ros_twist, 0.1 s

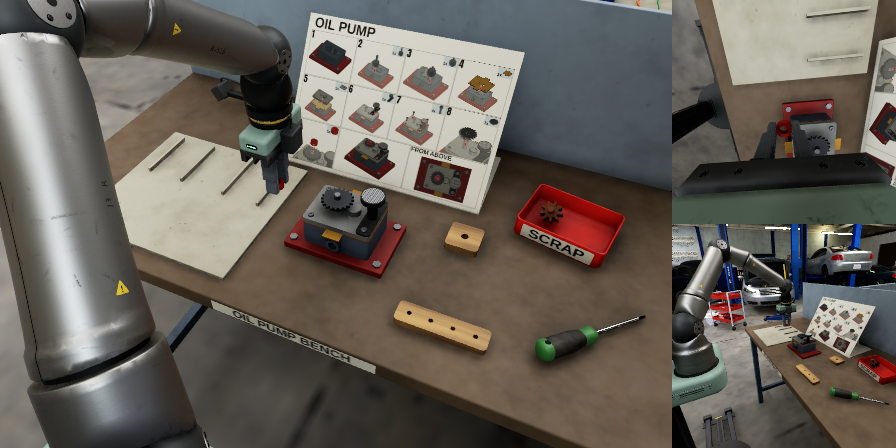R 540 175 152, 0 0 -100, 100 0 0, 21. Camera -47 -217 741, 64 31 -70, 43 -90 -1

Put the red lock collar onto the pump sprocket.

twist: {linear: {x: 0.132, y: -0.176, z: -0.009}, angular: {x: 0.00, y: 0.00, z: 0.00}}
gripper: {position: 0.000}
